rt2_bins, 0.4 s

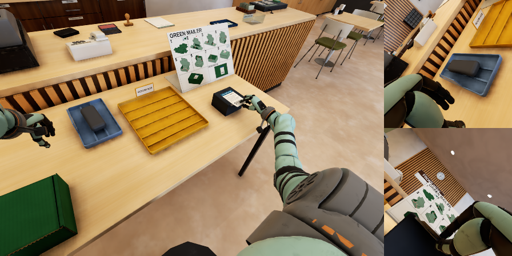R 473 -657 861, 81 0 -59, 59 0 81, 0, tips 13 32 105, 14 46 106, 5 37 62. L 603 63 947, 0 0 -100, -94 34 0, 28, tips 13 -19 104, 17 -60 105, 3 -60 105. Base. Head -37 41. Camera 127 -52 1363, 51 -45 -73, -60 -80 8

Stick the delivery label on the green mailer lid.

0 128 128 128 128 128 128 255 129 132 126 129 125 126 128 128 124 128 128 128 128 128 128 165 128 128 128 128 128 128 128 128 128 128 128 128 128 128
